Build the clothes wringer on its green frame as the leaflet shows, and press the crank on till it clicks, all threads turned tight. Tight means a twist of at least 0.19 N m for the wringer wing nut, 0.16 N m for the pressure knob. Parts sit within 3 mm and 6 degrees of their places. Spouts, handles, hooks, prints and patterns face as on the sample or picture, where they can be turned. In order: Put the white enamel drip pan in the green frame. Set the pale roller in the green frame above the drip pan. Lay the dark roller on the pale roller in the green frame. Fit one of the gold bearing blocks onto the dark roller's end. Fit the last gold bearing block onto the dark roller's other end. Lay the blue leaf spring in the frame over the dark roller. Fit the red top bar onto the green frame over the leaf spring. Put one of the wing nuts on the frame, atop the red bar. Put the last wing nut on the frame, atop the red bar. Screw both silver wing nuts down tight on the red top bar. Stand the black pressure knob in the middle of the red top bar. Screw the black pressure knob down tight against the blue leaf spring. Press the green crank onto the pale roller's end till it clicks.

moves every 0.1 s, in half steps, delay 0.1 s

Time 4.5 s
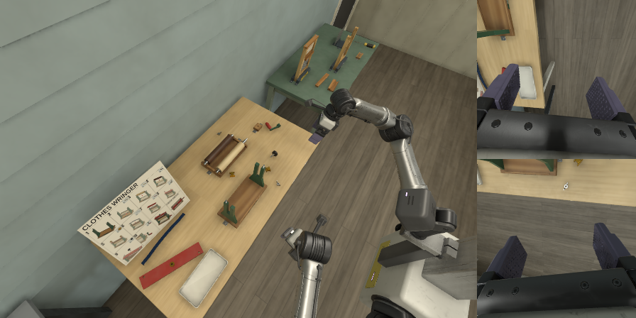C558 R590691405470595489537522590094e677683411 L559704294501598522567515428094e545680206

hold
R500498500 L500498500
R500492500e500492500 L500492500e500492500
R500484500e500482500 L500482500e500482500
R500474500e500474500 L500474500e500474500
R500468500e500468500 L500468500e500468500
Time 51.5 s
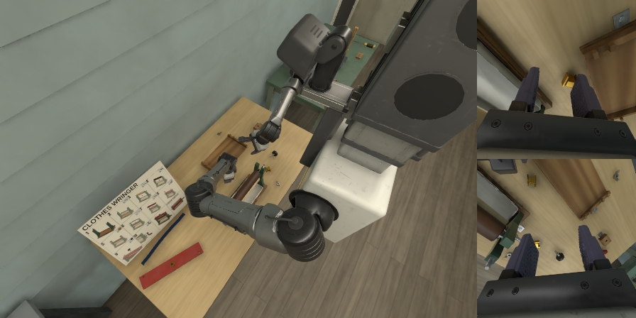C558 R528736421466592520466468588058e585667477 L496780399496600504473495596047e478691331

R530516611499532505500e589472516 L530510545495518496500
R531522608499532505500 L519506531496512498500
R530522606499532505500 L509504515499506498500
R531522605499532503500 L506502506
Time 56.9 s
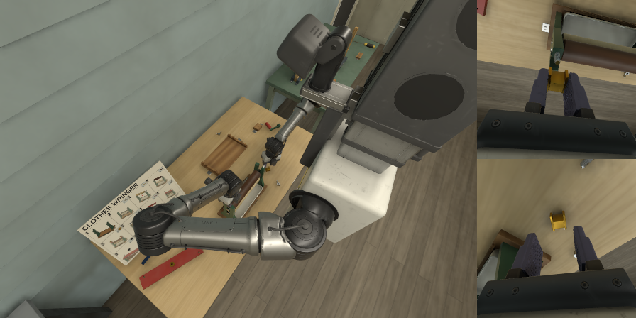C558 R556782421500600501597500525046e605692469 L501739346501600500558500582025e453655292

L499514498
hold
L501502502
hold
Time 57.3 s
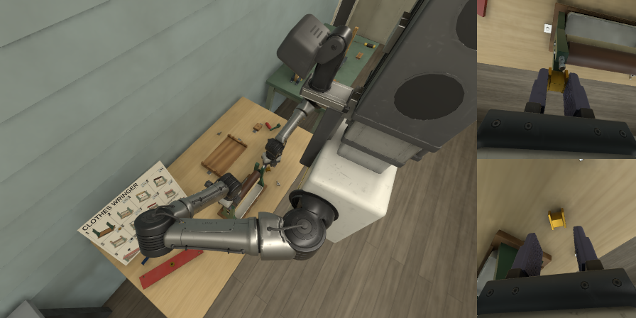C558 R556783420500600500597500523046e605693468 L501742345501600499558500581025e453657292

hold
L499504505502502499500
L498508508
L499514505501502497500
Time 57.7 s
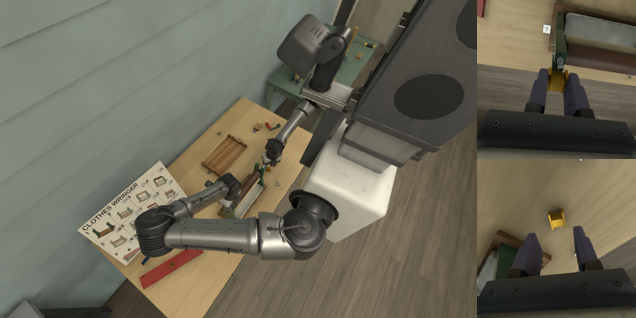C558 R556783420500600500597500523046e605693468 L501743346501600500559500581025e453658292

L499516503
L500514500
L502510499
L499506498
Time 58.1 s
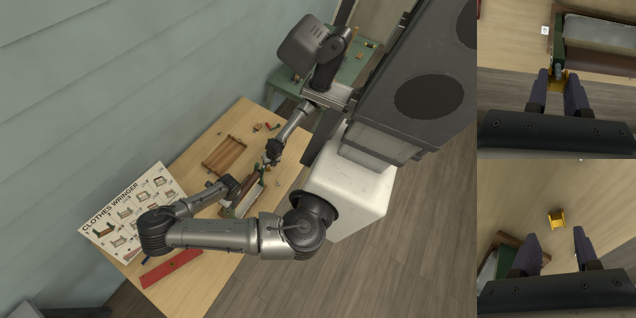C558 R556783420500600500597500523046e605693468 L501746346502600500559499580025e453660292

L497504495
L496504493
L496506493
L495506496
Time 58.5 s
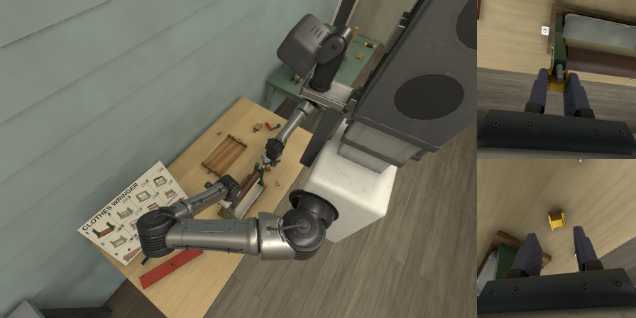C558 R557783420500600501597500523046e605693468 L501747346502600500559498580025e453660292

L498510497
L498524497
L499536498
L499542498
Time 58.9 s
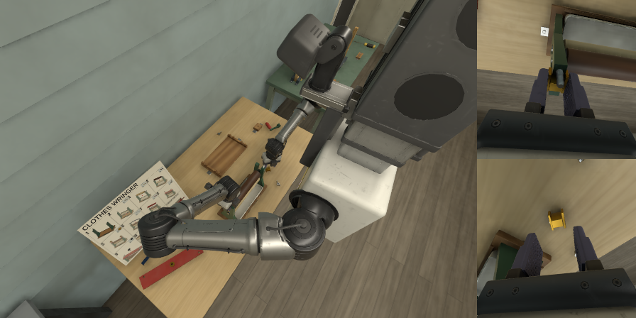C558 R557783420500600501597500523046e605693468 L501750346502600500559498581025e454662292

L500540500
L500530500
L500516500e505518497
Le504512495
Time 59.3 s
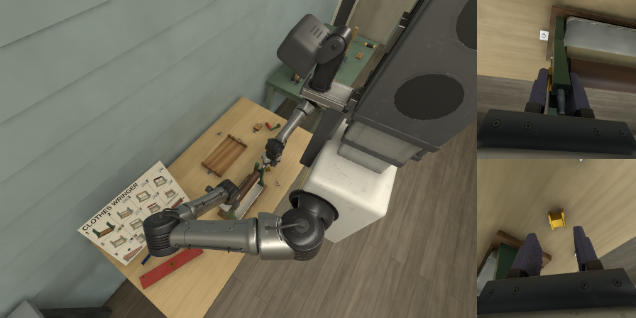C558 R556783420500600500597500523046e605693468 L501757346502600500559499580025e455667293

L500500500
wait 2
R500506500498500501500 L500500500500500500513
R501512502
R501522502
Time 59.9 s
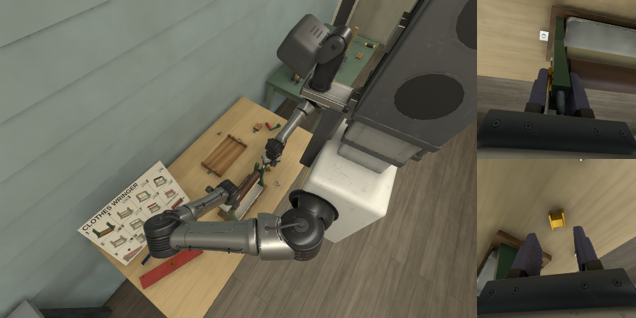C558 R556783420500600500597500523046e605693468 L501757346502600500559499580025e455668293

R501530502
R501536502
R501536502
R501532502
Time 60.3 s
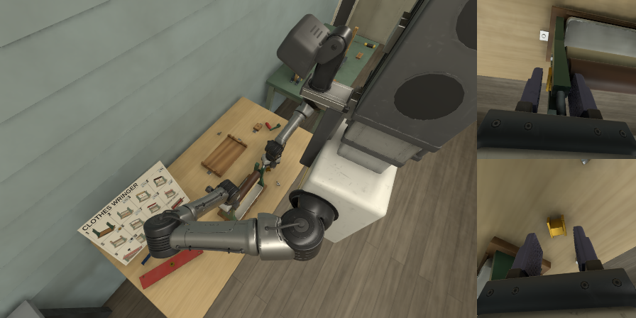C558 R557789420500600500597500523046e605695466 L501757346502600500559499580038e455668293

R502526499500500500460
R503518501500500500460
R500510500500500500460
hold
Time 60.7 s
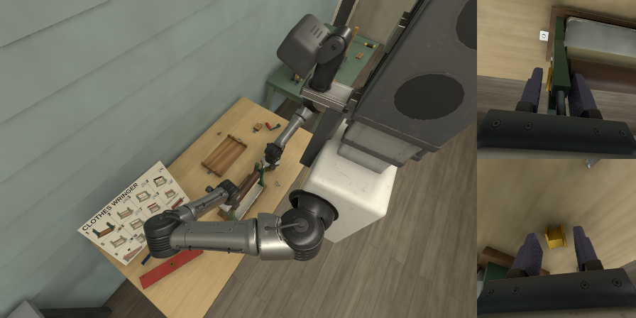C558 R557794420500600500597500523046e604698464 L501757346502600500559499580038e455668293

R499502498500500500460
R500500500500500500467
R500500500
hold
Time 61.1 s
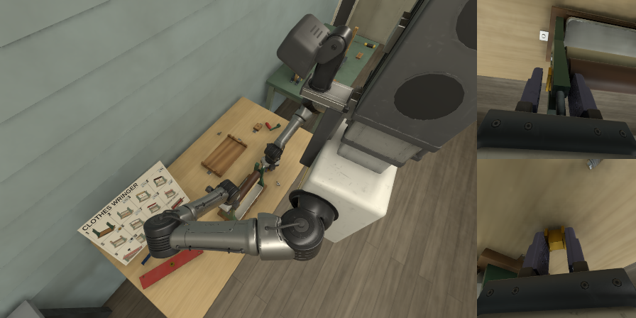C558 R557795420500600500597500523025e604698464 L501757346502600500559499580038e455668293

hold
R500496500 L500494500
R500490500 L500486500
R496476500500498500500e497484511 L500472500
R494460501500496500500e496476516 L500460500500500500503
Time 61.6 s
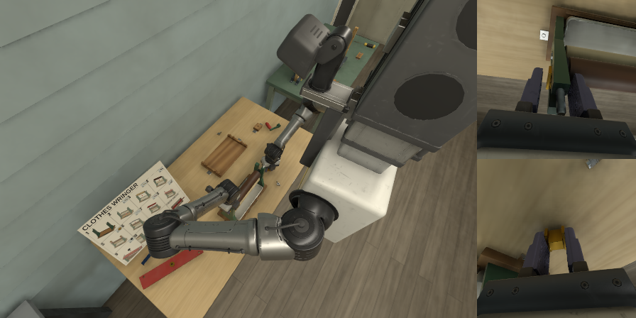C558 R557794420500600500597500523025e604698464 L501756346502600500559499580038e455668292

R485438502500492500500 L497446502498498501500
R475424501500486500500 L492436502499494503500
R462408502500480500500 L484432505499486503500
R452400501499474498500e473454526 L473436505499480503500
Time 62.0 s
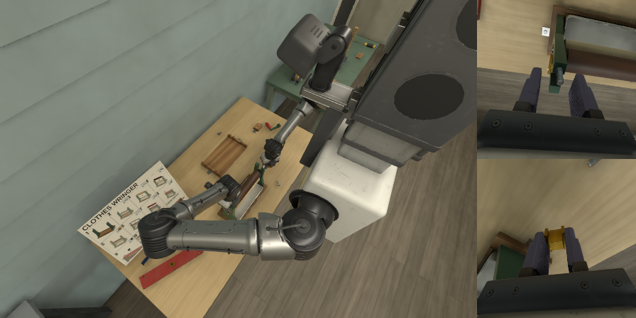C558 R554783421500600500596500529025e603692468 L500746346501600500558500582041e454661291

R447398502499470498500e463452525 L461450505499474505500
R444398501500468500500e459454521 L451466500499468505500
R446398496500468500500e459458518 L444490489499462505500
R451400488500468500500e459460513 L440508483498460508500
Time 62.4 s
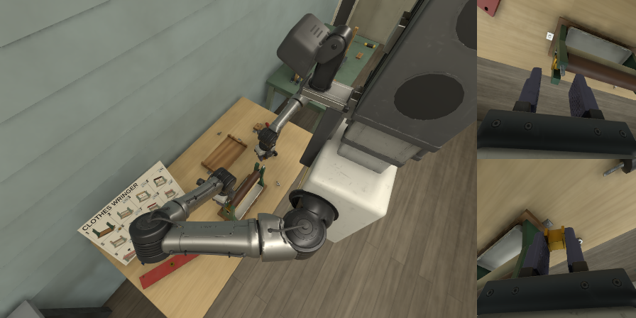C558 R544762421500600500588500548025e597683473 L493735347498600499542502591041e452653287

R461410475500470500500e455468507 L436526476498462508500
R474422457500470500500 L434536472498462508500
R492442437499470498500 L433544471498460508500
R505458424499470498500 L434544472498460508500
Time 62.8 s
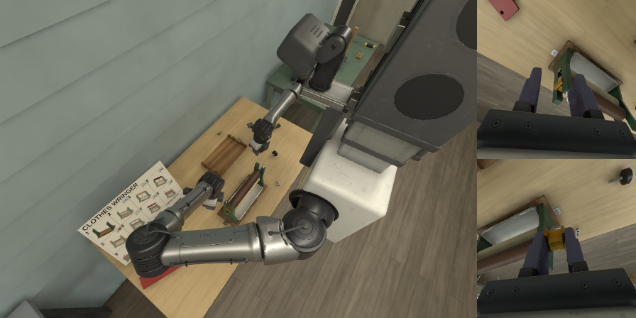C558 R536743416500600500575500566025e588676475 L480739342493600496516505599041e453654279

R515482425500476500500 L433546475500462507500
R517500436500480500500 L433546478500462507500
R515514456500486500500 L434546480498462508500
R509518473500492500500 L435546481498460508500
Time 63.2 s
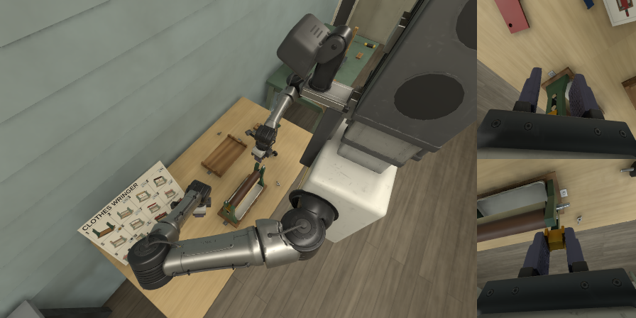C558 R538738401500600500562500579025e579680471 L466749337490599493487506599041e454659273

R506518487 L435546481498460508500
R501514495 L434546480500462507500
L432546481500462507500
L434546480498462508500
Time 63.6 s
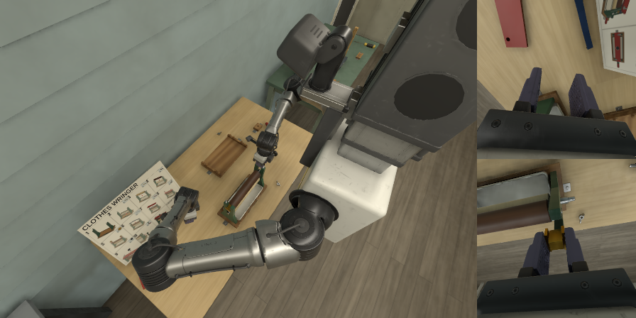C558 R539742398500600500559500581025e577683469 L452758333487598488460506591041e455664273

R501500502 L434546480498460508500e505526516
L435546481498462508500e505526520
L435546481498462508500e506528522
R500500500e496494500 L439544481498464508500e507530524
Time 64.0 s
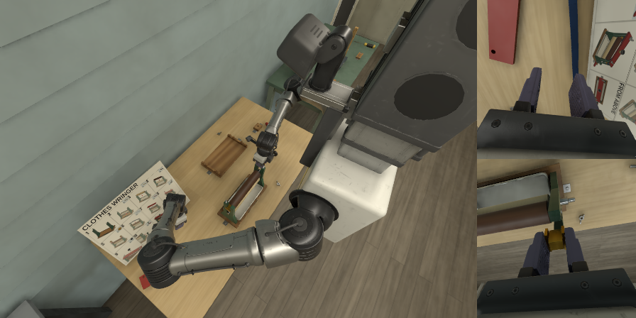C558 R539742398500600500559500581025e577683469 L438768329486598483436504577041e457670275

L447538483500468507500
L455530488501474506500
L469520491500482504500
L482512494499490503500
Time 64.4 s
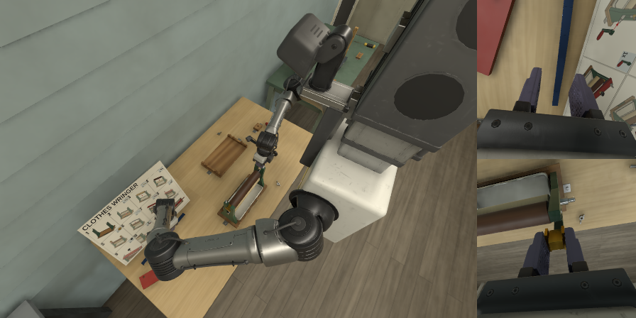C558 R539742398500600500559500581025e577682469 L427776325486597479420501560041e458676280

L492506498
L497502499500498500500
L500500500
hold
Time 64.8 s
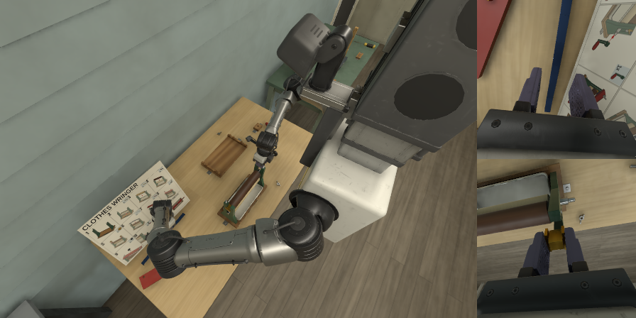C558 R539742398500600500559500581025e577682469 L425778324486597479417500556041e459677281

R500500500
R500504500
R500510500499498498500
R500514500
R500516500
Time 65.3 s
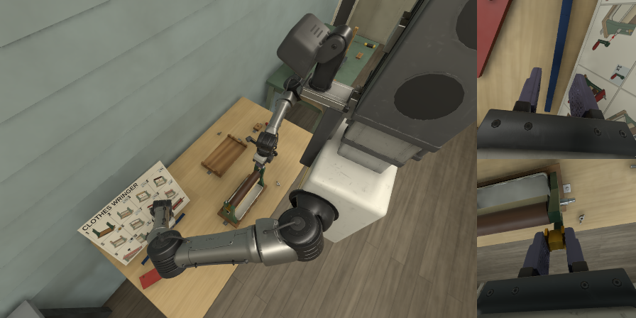C558 R539743398501600500559500581025e577683469 L425778325486597478417500555041e459677281

R500514500
R500510500
R501506502
R504504502
